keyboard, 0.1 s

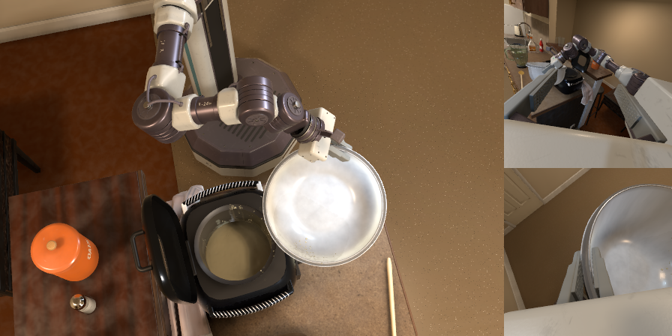R 168 1206 468, 69 71 -15, -24 2 -97, 15. L 177 980 913, -57 7 -82, -82 -1 57, 104. Camera 2407, -4 94 34, 100 5 0

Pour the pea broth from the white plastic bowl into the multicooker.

R> d3 f18 w7 k2 q3 j1 x15
